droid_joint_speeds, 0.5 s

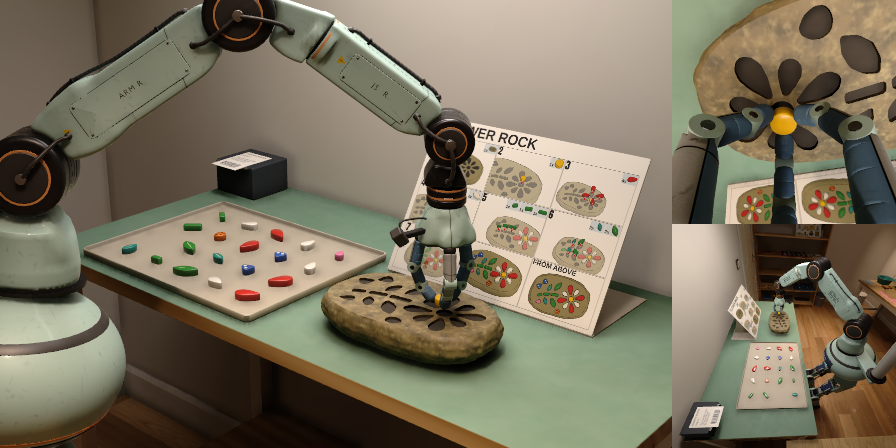R joints 47 43 79 8 53 -98, 389 -435 92, 0 0 -100, 69 73 0, 21, tips 0 -19 147, 16 9 147, -16 9 147. Torso joints 260. Base. Camera -817 -1281 753, 70 62 -35, 66 -75 0

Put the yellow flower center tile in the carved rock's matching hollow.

[0.00, 0.04, -0.04, 0.00, 0.00, 0.00, 0.96, 0.000, 0.000, 0.000, 0.000, 0.000, 0.000, 0.000, 0.000, 0.000, 0.000, 0.000, 0.000, 0.000]
